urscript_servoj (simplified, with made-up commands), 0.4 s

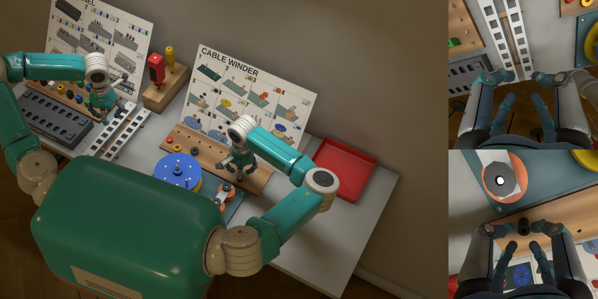R joints 67 38 -68 98 75 -89 54, 444 -131 67, -1 0 -100, 96 29 -1, 32, tips 0 -23 123, 23 0 123, 0 22 123, -23 0 123. L joints 93 78 -92 117 -79 75 -12, 406 304 184, -1 0 -100, 38 -92 0, 37, tips 0 25 123, 26 0 123, 0 -25 123, -26 0 123. Torso joints 449. Base. Camera -544 -460 1675, 53 21 -82, 37 -93 1
right: servoj([1.1727, 0.6703, -1.1872, 1.7133, 1.3084, -1.5488, 0.9440])
right: rq_move(191)
right: set_thumb([0.000, -0.023, 0.123])
right: set_index([0.023, 0.000, 0.123])
right: set_middle([0.000, 0.022, 0.123])
right: set_ring([-0.023, 0.000, 0.123])
left: servoj([1.6305, 1.3550, -1.6041, 2.0485, -1.3859, 1.3153, -0.2014])
left: rq_move(179)
left: set_thumb([0.000, 0.025, 0.123])
left: set_index([0.026, 0.000, 0.123])
left: set_middle([0.000, -0.025, 0.123])
left: set_ring([-0.026, 0.000, 0.123])
set_torso([0.449])
set_base([0.000, 0.000, 0.0000])

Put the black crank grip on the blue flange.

right: servoj([1.1406, 0.6436, -1.2118, 1.6743, 1.2667, -1.5123, 0.9286])
right: rq_move(211)
right: set_thumb([0.000, -0.018, 0.123])
right: set_index([0.018, 0.000, 0.123])
right: set_middle([0.000, 0.017, 0.123])
right: set_ring([-0.016, 0.000, 0.123])
left: set_middle([0.000, -0.026, 0.123])
left: set_ring([-0.025, 0.000, 0.123])
set_base([0.000, 0.000, 0.0002])
